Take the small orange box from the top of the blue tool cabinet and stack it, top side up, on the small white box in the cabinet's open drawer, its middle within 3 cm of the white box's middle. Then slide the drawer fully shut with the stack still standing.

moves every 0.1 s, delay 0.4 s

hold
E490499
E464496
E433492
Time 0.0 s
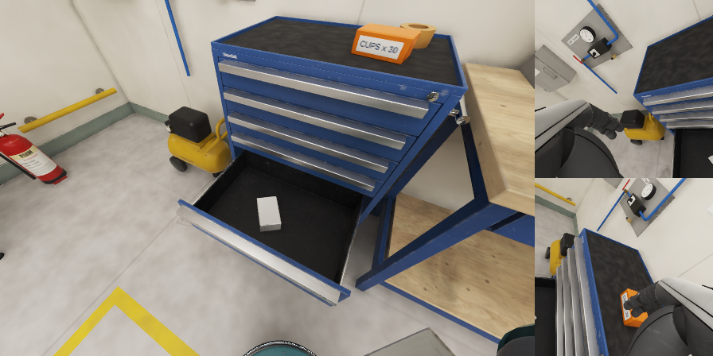C550 R576479317500600500471500596096t515488623i521606624m504606625e611483254 L484469305500600500529500404096t515512623i521394624m504394625e458475246 E484550

E409489
E405488
E423490
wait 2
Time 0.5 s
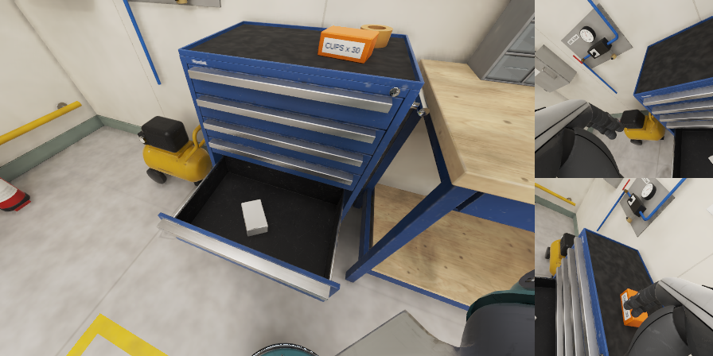C548 R554479332500600500450500587096t515488623i521606624m504606625e603483278 L467469299500600500550500413096t515512623i521394624m504394625e455475236 E470548

hold
hold
hold
hold
hold
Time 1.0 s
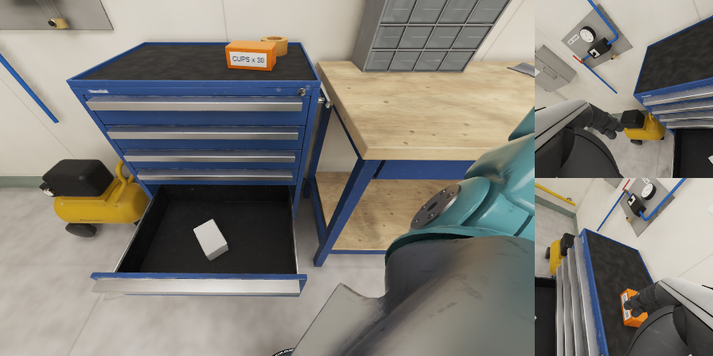C546 R525480342500600500429500571096t515488623i521606624m504606625e586484302 L451470287500600500571500430096t515512623i521394624m504394625e455476223 E455546

Ri500501500
Rt500495498i500507497m500503498
Rt499487494i500515492m500511494
Rt498481488i500519488m500519488
Rt499481486i500518486m500519486
Rt498488490i500513489m500514489
Rt500494494i500507493m500507494
Rt501498497
hold
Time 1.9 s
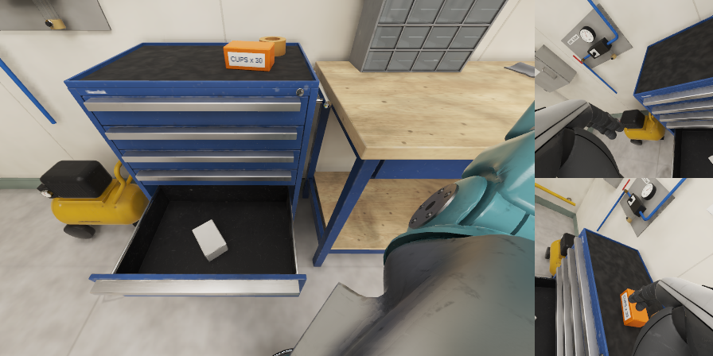C546 R525480342500600500429500570096t514472615i521621617m504621617e586484303 L450470287500600500571500430096t515512623i521394624m504394625e455476223 E455546

R503502500500501501500t501504503i500492506m500495504
R509508501501504503500t501510508i500487510m500489509
R516514502503508505500t501511509i500487510m500487510
R523519503504511507500t500509507m500488509
R526522503504512508500t500507505i500494504m500494504
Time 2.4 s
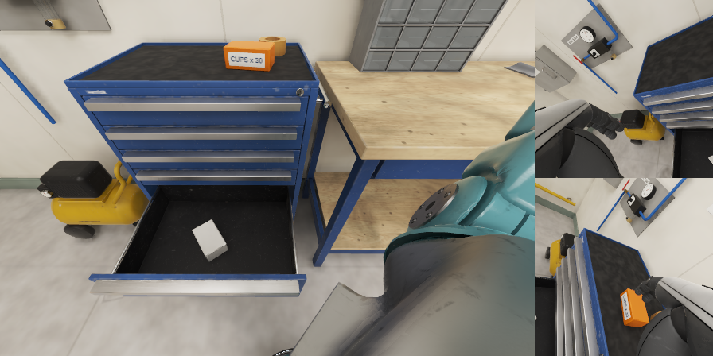C546 R526480342500600500429500571096t515465607i521628609m504630609e587484303 L450470287500600500571500430096t515512623i521394624m504394625e456476223 E455546

R529526503505513509500t500505503m500496502
R531528503505515509500t500503502i500498501
R532528503505515510500t500504501i500491503m500494502
R527525503504513509500t500496498i500499500m500500501
R517517503503509505500t500501500m500501500e502534515
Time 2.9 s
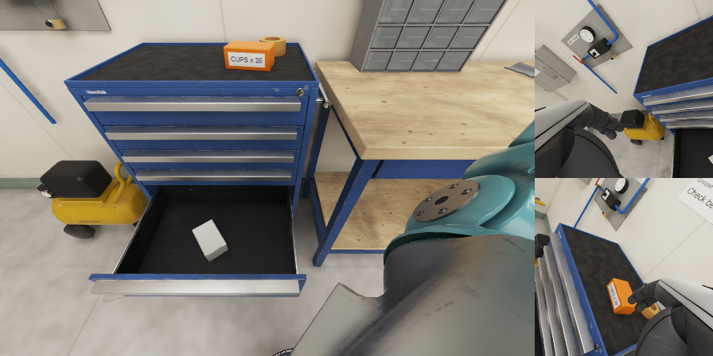C546 R535489343489599507443488581096t515478618i521614619m504615621e599495304 L450470287500600500571500430096t515512623i521394624m504394625e455476223 E455546

R509510503501506502500t500511504i500495502m500497501
R507506502500504501500t500502501i500503499m500500499
R507507502500504502500t500498499i500503499m500501499
R506507502501504502500m500503499
R506506502501504502500e496512508
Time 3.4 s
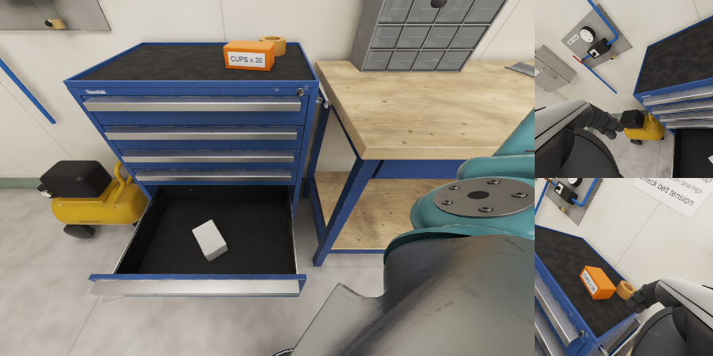C546 R548501346476595519465474590096t515482620i521610621m504612622e607523313 L451470287500600500571500430096t515512623i521394624m504394625e456476223 E455546

R506506502501504501500e502510501
R506507503501504502500e507508494
R507513508502507505500e524509471
R509521515502511508500
R505525524500513510500
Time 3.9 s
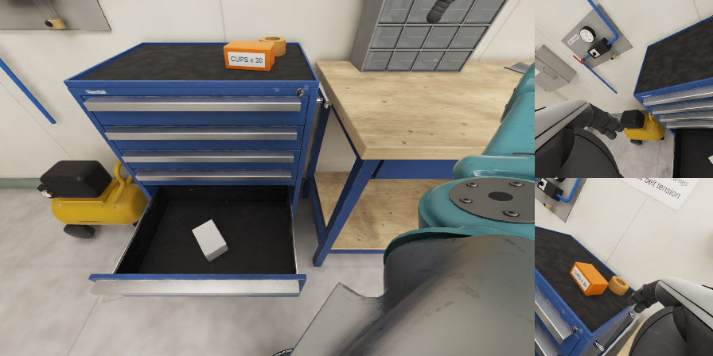C546 R551504347474594521472471592096t515481619i521613620m504614621e604529318 L450470287500600500571500430096t515512623i521394624m504394625e456476223 E455546

R495525534499513511500
R483521541498512510500
R474515543496509508500
R467509544495506506500
R463506544495504505500
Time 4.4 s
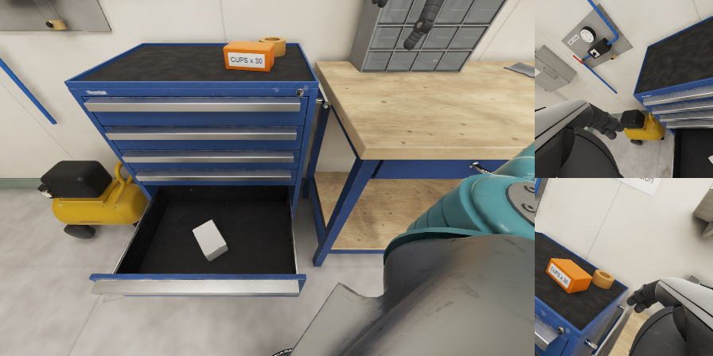C546 R553513355467590528492468594096t515480619i521613620m504614621e614534305 L450470287500600500571500430096t515512623i521394624m504394625e455476223 E455546

R461504542495503504500
R461503541495503504500
R461503541495503504500
R461504542494503504500e451504534
R461504542494503504500
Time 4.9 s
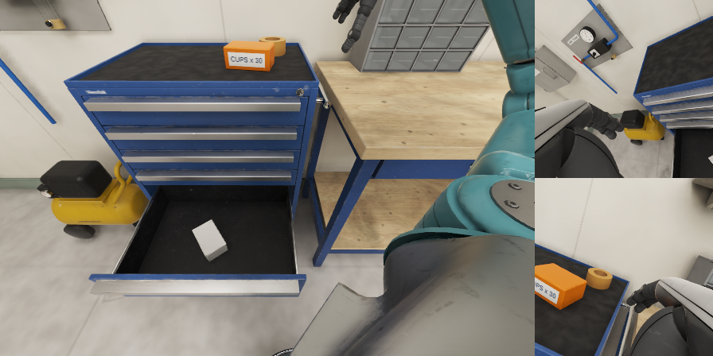C546 R537519377460588525508476597096t515480619i521613620m504614621e606533316 L450470287500600500571500430096t515512623i521394624m504394625e455476223 E455546

R461503541495503504500
R461504541495502504500
R462504541495502504500
R464503538496503504500
R468503533496503503500
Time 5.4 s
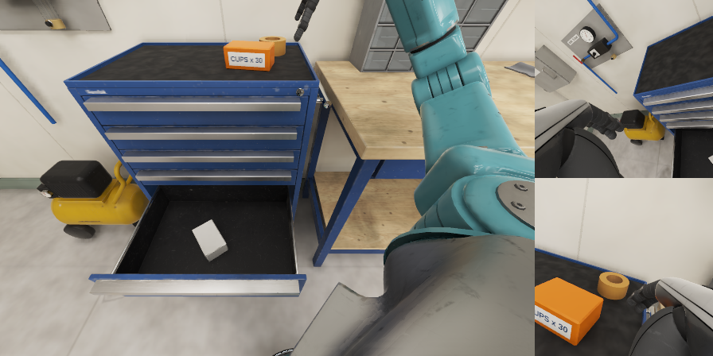C546 R517520398454587517513488598096t515480619i521613620m504614621e580535336 L450470287500600500571500430096t515512623i521394624m504394625e456476223 E455546

R473503528497502503500
R479503522497501503500
R486503514
hold
hold
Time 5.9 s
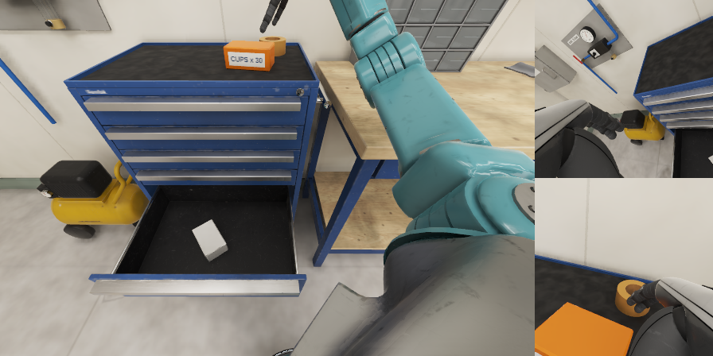C546 R499521417450586511518498598096t515480619i521613620m504614621e554529342 L450470287500600500571500430096t515512623i521394624m504394625e456476223 E455546

hold
hold
hold
R499503501
R495511502
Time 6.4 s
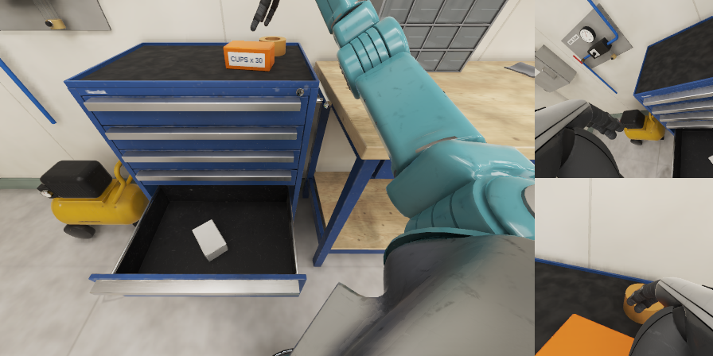C546 R494522422448585510518500598096t515480619i521613620m504614621e545525342 L450470287500600500571500430096t515512623i521394624m504394625e456476223 E455546

R490521503
R487528504
R486529504
R488524503
R490518502e501508500
R495510501
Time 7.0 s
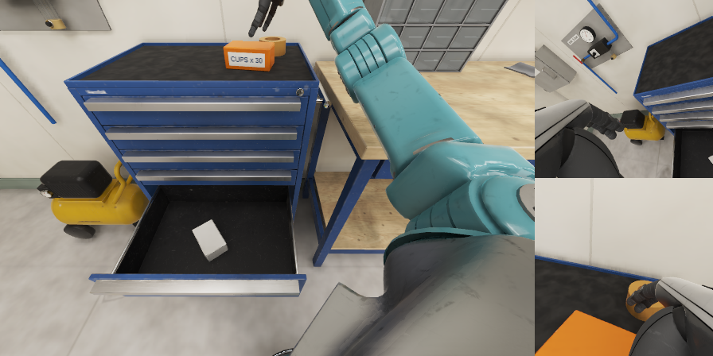C546 R491528423448585510518500598096t515480619i521613620m504614621e545530343 L450470287500600500571500430096t515512623i521394624m504394625e456476223 E455546

hold
hold
hold
Rt500504503i500496503m500495503
R500500500
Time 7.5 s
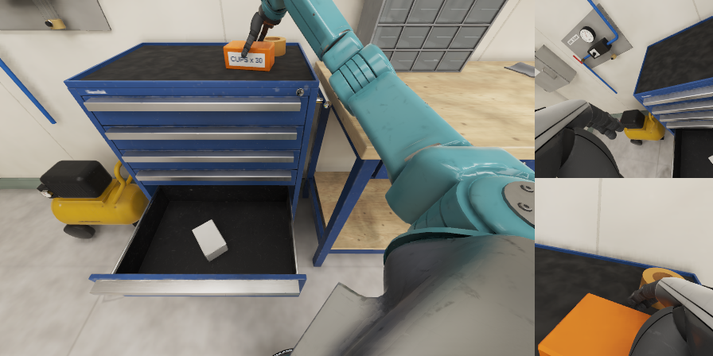C546 R487537424448585510518500598096t515480619i521613620m504614621e544533343 L450470287500600500571500430096t515512623i521394624m504394625e455476223 E455546

Rt500505503i500493504m500495503
Rt500506503i500492503m500495502
Rt500507502i500493502m500495501
Rt500506502i500496501m500495501
Rt500499499i500496500m500495500
Rt500497499i500499500m500495500
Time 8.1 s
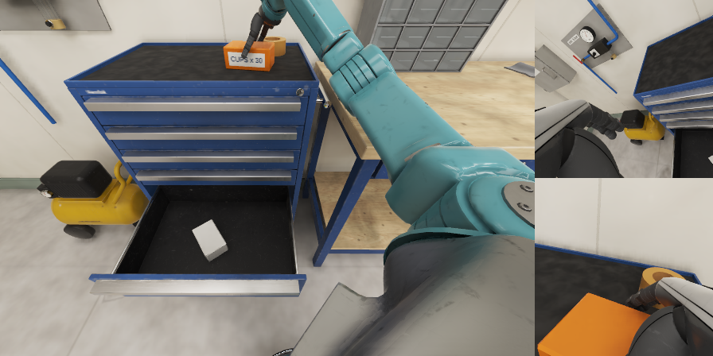C546 R487537424448585510518500598096t515485622i521607624m504608624e545534343 L450470287500600500571500430096t515512623i521394624m504394625e455476223 E455546

Rm500495500
Rt500498499m500495500
Rm500495500
Rm500495500
Rm500495500
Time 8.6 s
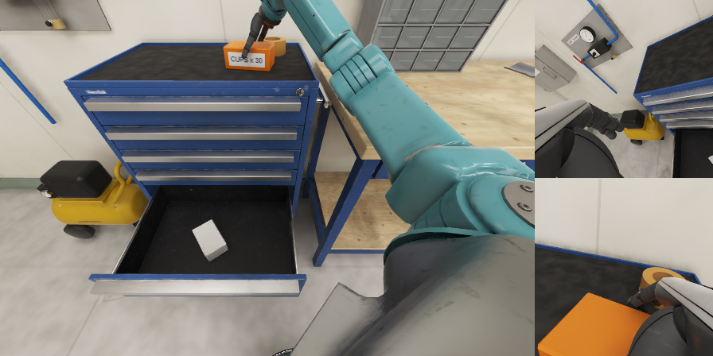C546 R487537424448585510518500598096t515488623i521601625m504600625e544534343 L450470287500600500571500430096t515512623i521394624m504394625e455476223 E455546

Rt500499499m500495500
Rt500499500i500498501m500499500
Rt500515503i500488502m500495500
Rt501533504i499477502m500490499
Rt502545502i499470501m500484499
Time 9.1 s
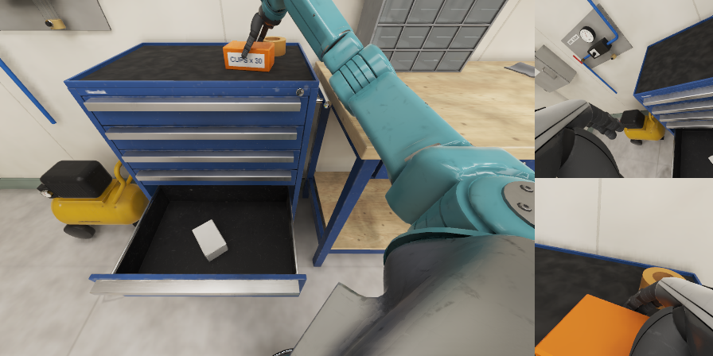C546 R487537424448585510518500598096t515486622i521601625m504594625e544534343 L450470287500600500571500430096t515512623i521394624m504394625e455476223 E455546

R500495500t501539501m500482498
R500485499t501545501i500468496m500474496
R498473495
R497465488m501475496
R492467476
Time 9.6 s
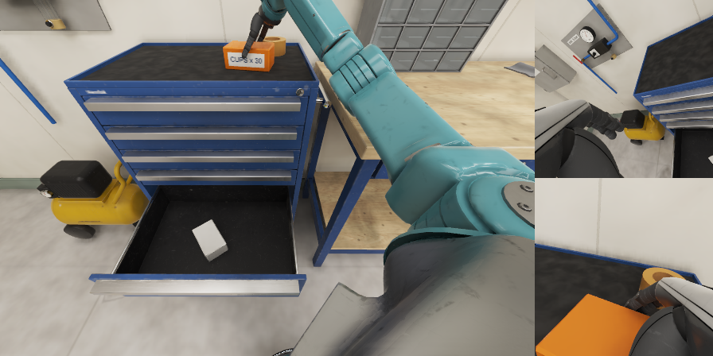C546 R487537424448585510518500598085t515494623i521594627m504593625e544533343 L450470287500600500571500430096t515512623i521394624m504394625e455476223 E455546

R486476462
R481486452500501500500
R480493447e507508502
R479496445499501500500e503506501
R479497445499501500500e498504500
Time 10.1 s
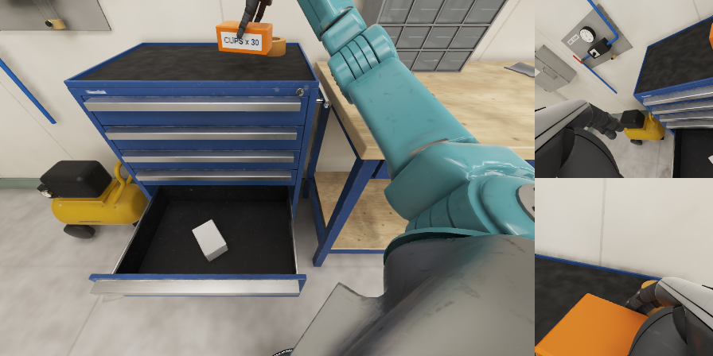C546 R483522414448585510518500598085t515492624i522592626m505593625e542528342 L450470287500600500571500430096t515512623i521394624m504394625e455476223 E455546

R479498445499501499500e490502500
R479498444499501499500e488499499
R478502445499501500500e490492498
R477507446499501500500e495489498
R477516448499502500500t503545501e496488498
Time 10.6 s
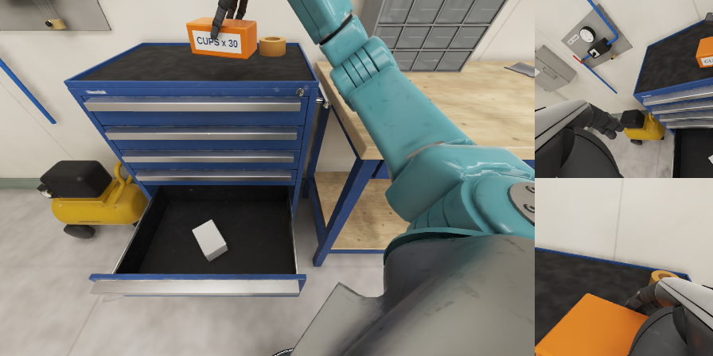C546 R474520389448585512521499598085t515492624i522592626m505593625e544531343 L450470287500600500571500430096t515512623i521394624m504394625e455476223 E455546

R477526453499502500500e494490498
R478534459499502500500e494489497
R480541464499503500500e493491497
R482547471499503500500e493495498
R483552478499503499500e489498498
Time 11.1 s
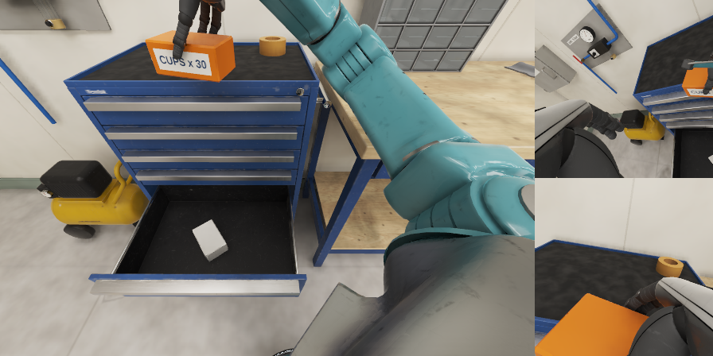C546 R462524361448585514524499597085t515492624i522592626m505593625e540527342 L451470287500600500571500430096t515512623i521394624m504394625e456476223 E455546

R485553483499503499500e486507499
R486553484499503500500e481517499
R486554484500503500500e480524499
R486555485500503500500e478526497
R486555486500502500500e479526496
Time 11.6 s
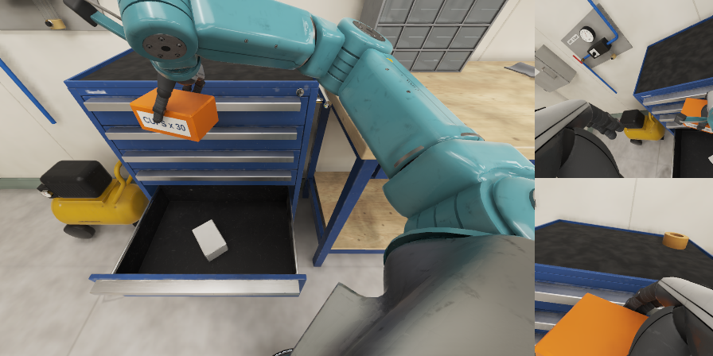C546 R452548345450585516530500596085t516492624i522592626m505593625e535524340 L450470287500600500571500430096t515512623i521394624m504394625e455476223 E455546

R487555487500502500500e480528495
R489556490
R491556493
R493556495t502544501i498469497
R494557497
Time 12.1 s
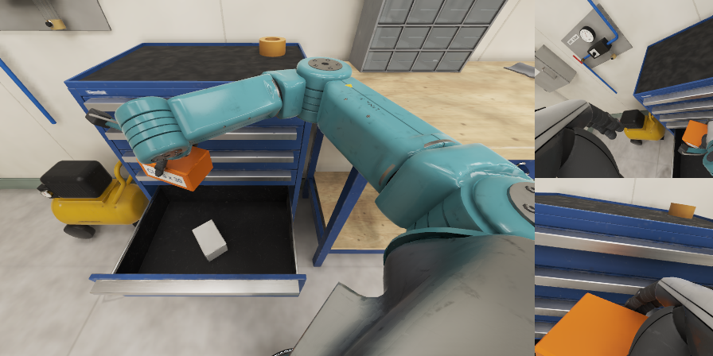C546 R445577338450585518534500594085t516492624i522592626m505593625e524535339 L450470287500600500571500430096t515512623i521394624m504394625e455476223 E455546

R496558500500499500500e497530493
R498557503500498500500
R499553505500497501500e506535491
R500549505500497501500e511540489
R502541506500498500500e510534490
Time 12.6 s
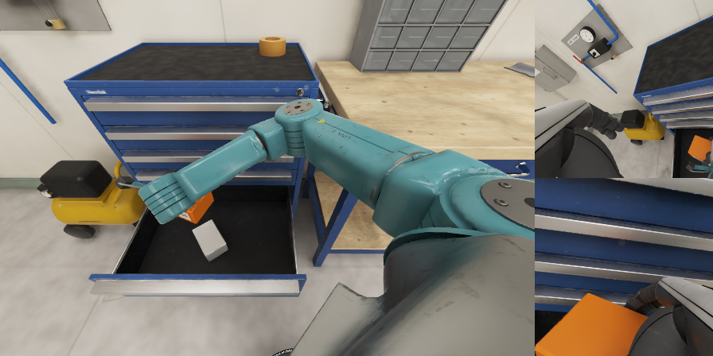C546 R441611335451585519535500594085t516492624i521592626m504592625e517556335 L450470287500600500571500430096t515512623i521394624m504394625e456476223 E455546

R501533505500498500500e508527491
R501521504e506518493
R501509502t501543501m500476496
hold
R500499500
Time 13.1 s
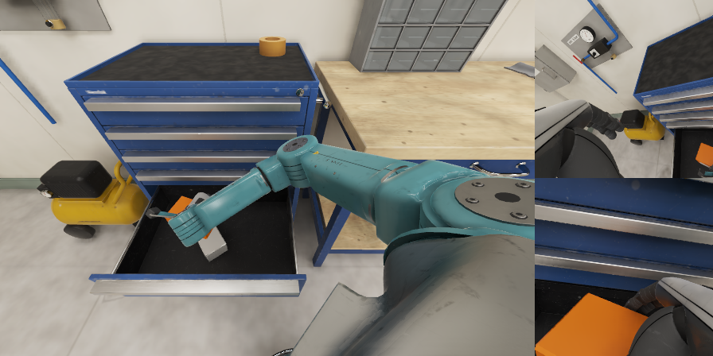C546 R440633337450585516531500595085t516492624i521592626m504592625e520570330 L450470287500600500571500430096t515512623i521394624m504394625e455476223 E455546

hold
R500501501
R500509504
R501519507500499500500t500542502
R501528509
R501534509
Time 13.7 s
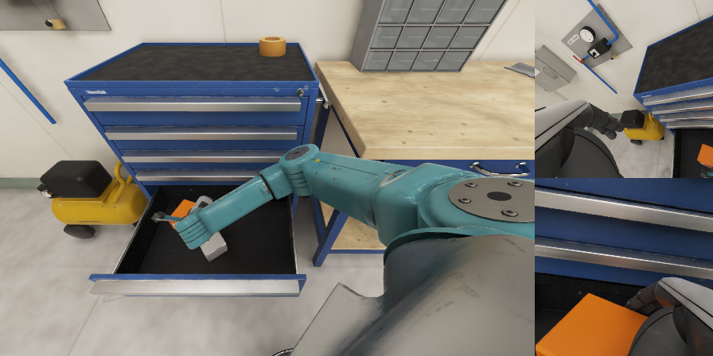C546 R440637338449585516530500595085t516492624i520592626m503592625e522575329 L450470287500600500571500430096t515512623i521394624m504394625e455476223 E455546

R500538507
R501540505
R501537502
R501531500
R500524500
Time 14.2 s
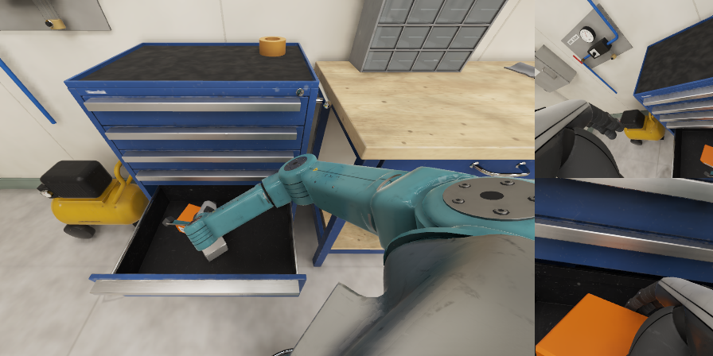C546 R441653342449585516529500596086t515492624i520592626m503592625e521582324 L450470287500600500571500430096t515512623i521394624m504394625e455476223 E455546

R500519500
R500514500
R500511499t500542502i500468497
R500506499
hold
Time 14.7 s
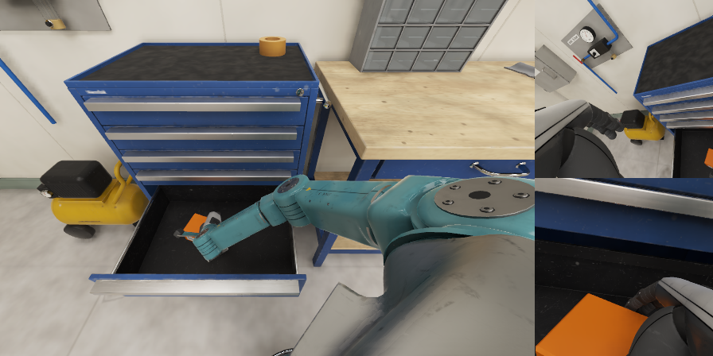C546 R441667343449585516529500596086t515492624i520592626m503592625e518588317 L450470287500600500571500430096t515512623i521394624m504394625e455476223 E455546

hold
Rt499531503i500476499m501482498
Rt499510502i500492501m500494500
Rt500499500i500501500m500501500
Rt500499499
Rt500499499i500501500m500501500
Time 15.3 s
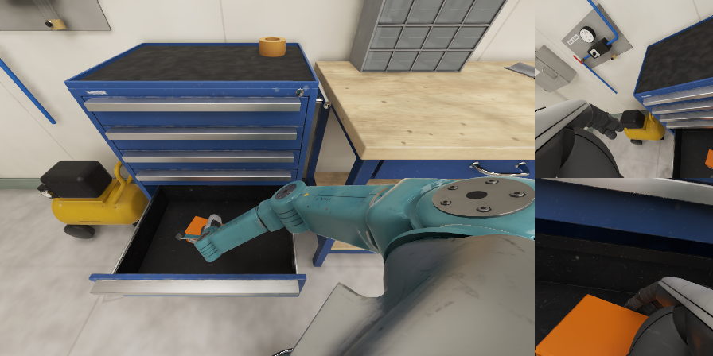C546 R441671343449585515529501596087t516491623i521592626m504593626e517590314 L450470287500600500571500430096t515512623i521394624m504394625e455476223 E455546

Rt499499499i500502500m500502500
R500501500t499494497i499507500m500507500
Rt497490495i500515497m500516498
Rt499491496
Rt500496498
R500498500t501500500i500502499m500502499
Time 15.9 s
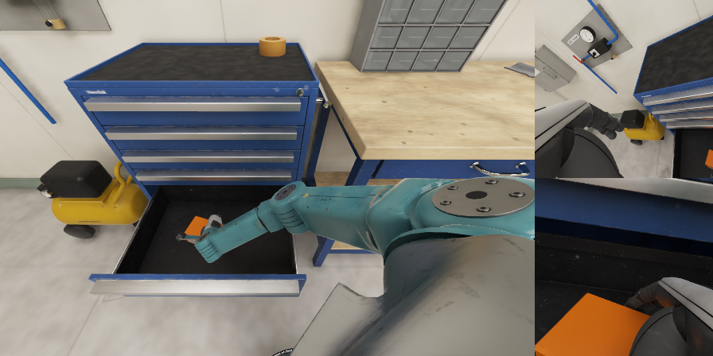C546 R441671342449585515529500596093t516488622i521596626m504596625e517590314 L450470287500600500571500430096t515512623i521394624m504394625e455476223 E455546

R500490500t501502501
R500479500t501503502
R500468500t500504503
R500460500t500503502
R500454499500499500500
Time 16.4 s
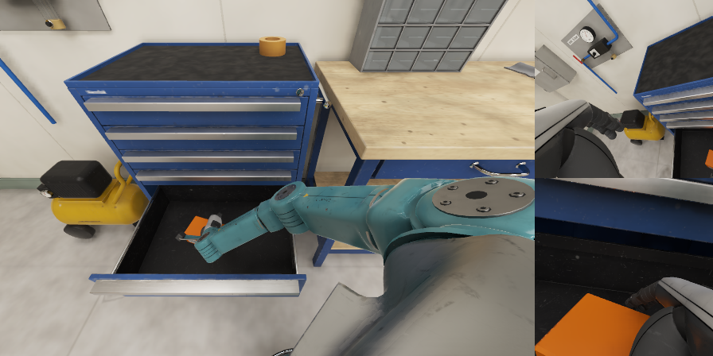C546 R441670343449585516529500596096t515480618i521610622m504610623e517590314 L450470287500600500571500430096t515512623i521394624m504394625e455476223 E455546

R499451497501498499500
R497453486502496497500e503482515
R495458474504493495500e495484510
R494471462507489493500e488491501
R493484454509487492500e483498493
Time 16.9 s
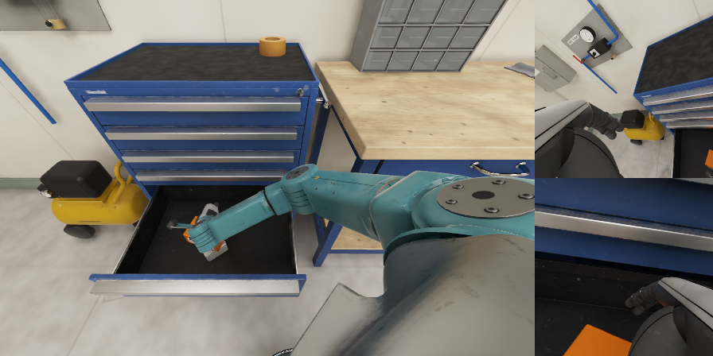C546 R441651342449585516529499596096t515484621i521610622m504610623e523585322 L450470287500600500571500430096t515512623i521394624m504394625e455476223 E455546

R492494450509486492500e478502487
R492499449509485491500e476504484
R492500449509485491500e475504482
R492500449509485491500e474504479
R492500449509486491500e473503477
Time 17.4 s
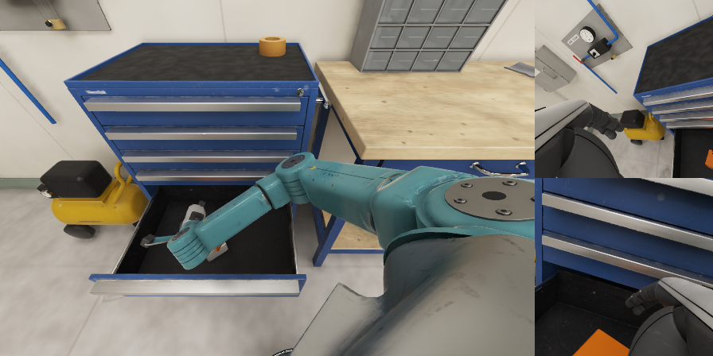C546 R438635322456588518508485598096t515484621i521610622m504610623e517579324 L450470287500600500571500430096t515512623i521394624m504394625e455476223 E455546

R492501449509486491500e473502474
R492500449509485492500e474501473
R492500449509485492500e479506470
R492500449509485491500e486515466
R493501449509486491500e493520463
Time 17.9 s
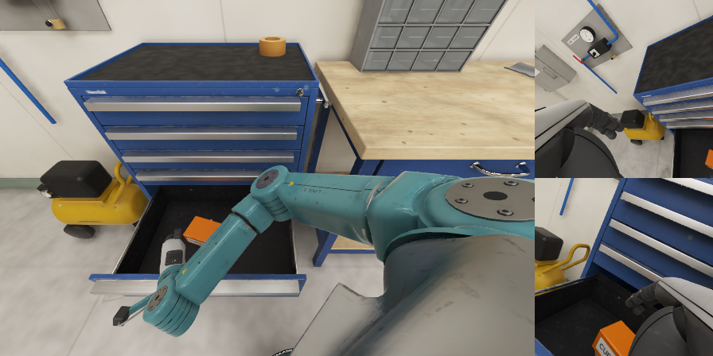C546 R434635295466591523479469593096t515484621i521610622m504610623e504581313 L451470287500600500571500430096t515512623i521394624m504394625e456476223 E455546

R493503450509486492500e497522461
R493509453509486492500e500522460
R494525465507488494500e509524463
R496538479505492496500e517526468
R499544493502496498500e520524475
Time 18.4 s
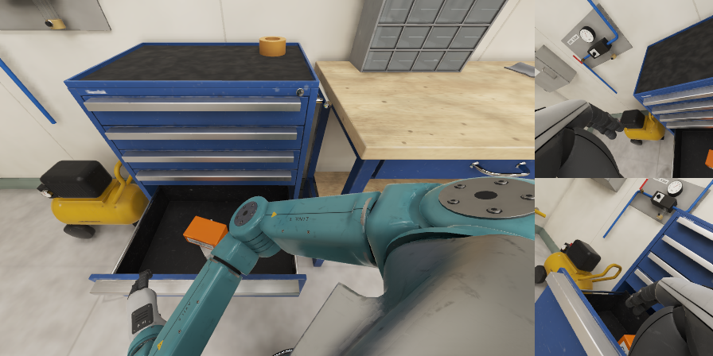C546 R431635271473592529453461579096t515484621i521610622m504610623e497586298 L450470287500600500571500430096t515512623i521394624m504394625e455476223 E455546

R500542502e520520481
R500535507500499500500e517515486
R501526506e513510489
R501515504e508505494
hold
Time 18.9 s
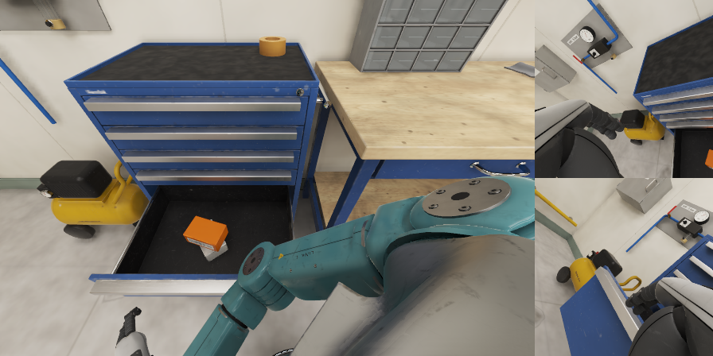C546 R429651259476591534438458567096t515484621i521610622m504610623e502598280 L451470287500600500571500430096t515512623i521394624m504394625e456476223 E455546

hold
hold
R500502509e505503504
R500504518e510505508
R500505523e512506510
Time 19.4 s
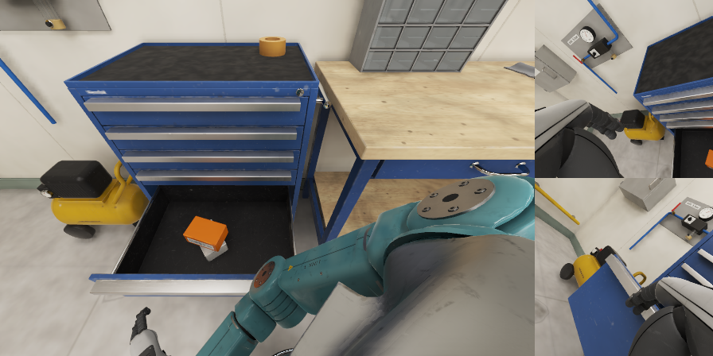C546 R429660261476591535438458566096t515484621i521610622m504610623e507603275 L450470287500600500571500430096t515512623i521394624m504394625e455476223 E455546

R500503525e512505511
R500501527e511503515
R500500530e508501520
R501502540m498505499e507498525
R501502546m497506499
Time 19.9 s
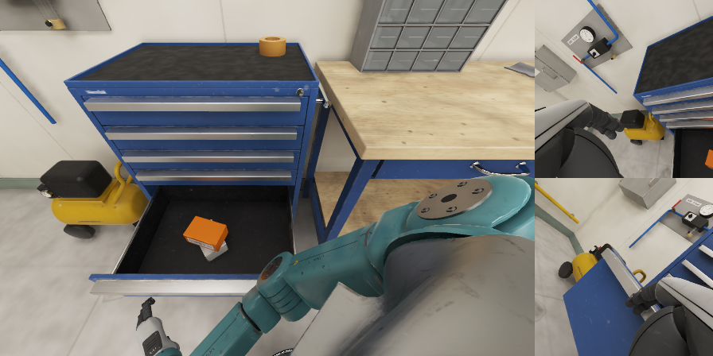C546 R429662268476591534438459566096t515484621i521610622m504610623e511604277 L450470287500600500571500430096t515512623i521394624m504394625e455476223 E455546

R501501550m496507499
R500500552m496507499
R500500555
R501500555m496507499e507490529
R501500555m496507498e506489528
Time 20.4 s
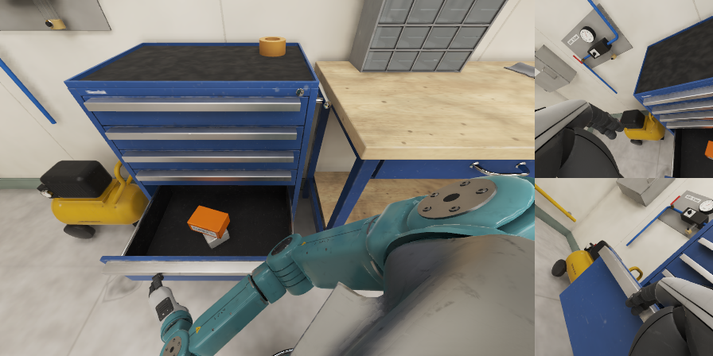C546 R429662286475591534437458566096t515484621i521610622m506608624e515604288 L450470287500600500571500430096t515512623i521394624m504394625e455476223 E455546

R501499555e506489525
R501499555m497506498e505489522
R501499555e503488519
R501499555m497506498e502488517
R501499553e500489514
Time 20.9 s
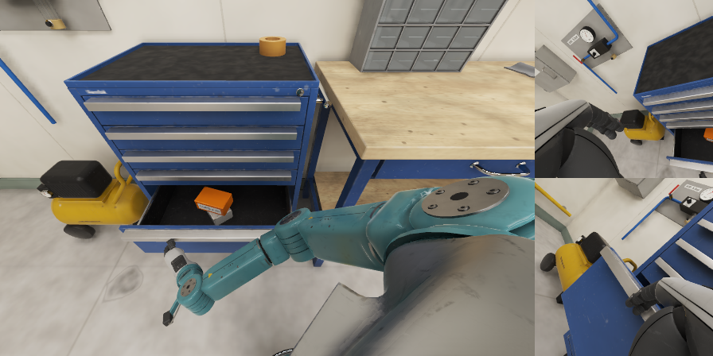C546 R429662312476591534437459566096t515484621i521610622m504610624e520600302 L451470287500600500571500430096t515512623i521394624m504394625e456476223 E455546

R501499549e498490511
R501499543e496491509
R501499536m498504499
R501499530m499503499
R500499525
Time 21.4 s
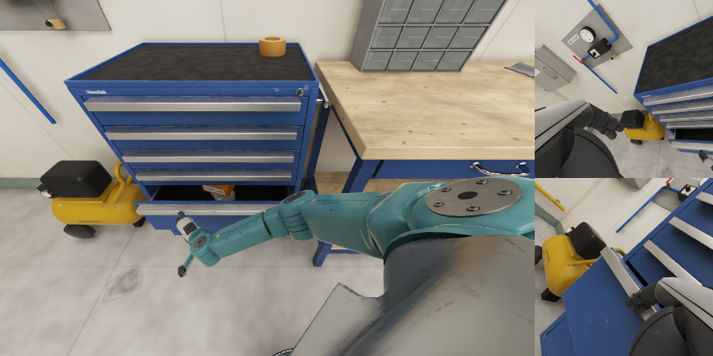C546 R429662341476591534437459566096t515484621i521610622m503612623e521594312 L450470287500600500571500430096t515512623i521394624m504394625e455476223 E455546

R500499522m499502499
R501499518
R501499515m499502500
R500500507m501499501
R499500503m501498501
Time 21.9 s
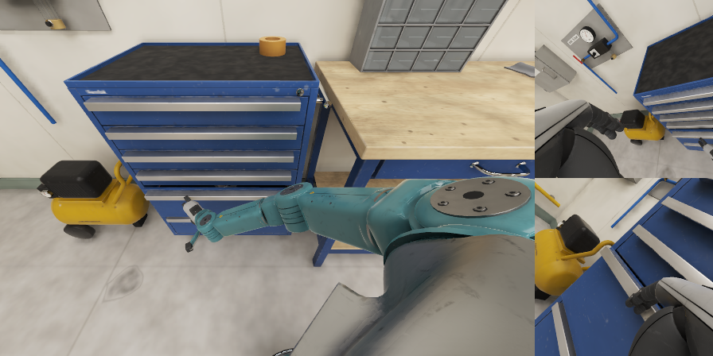C546 R429662355476591534437459566096t515483621i521610622m503612622e518591314 L450470287500600500571500430096t515512623i521394624m504394625e456476223 E455546

hold
hold
hold
R497498491
R493495481
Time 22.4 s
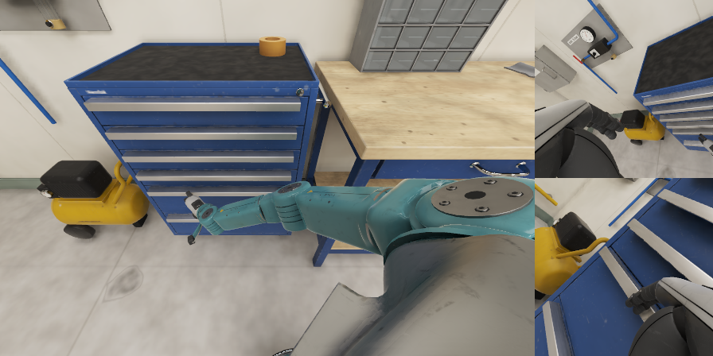C546 R429661359476591535438458566096t515484621i521610622m504610623e517590314 L450470287500600500571500430096t515512623i521394624m504394625e456476223 E455546

R488493472
R486491468
R487491468e494500495
R489492470e494500495
R490493475e494501495
R492495481e495501495
